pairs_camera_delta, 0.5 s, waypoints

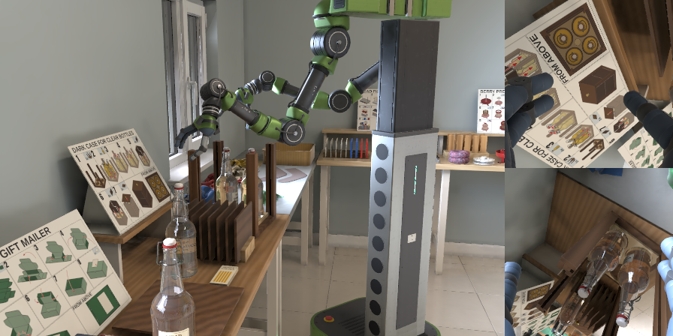R -80 -218 2155, -37 93 -1, 88 36 32, 126, tips 0 -75 145, 12 74 146, -12 74 146. L -235 -62 1687, -61 78 12, 61 56 -57, 66, tips 0 42 146, 12 -41 147, -12 -41 147. Base. Camera 1414, -1 -98 -21

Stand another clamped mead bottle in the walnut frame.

R: position x=+0 y=+0 z=-1 rotation rx=-0.1 ry=+0.1 rz=-0.3 thumb thumb_x=+0 thumb_y=+0 thumb_z=+0 index index_x=+0 index_y=+0 index_z=+0 middle middle_x=+0 middle_y=+0 middle_z=+0 | L: position x=+0 y=+0 z=+0 rotation rx=+0.0 ry=-0.1 rz=+0.0 grip=+1 thumb thumb_x=+0 thumb_y=+0 thumb_z=+0 index index_x=+0 index_y=+0 index_z=+0 middle middle_x=+0 middle_y=+0 middle_z=+0 | base forward=-60 left=+26 turn_left=+0.3
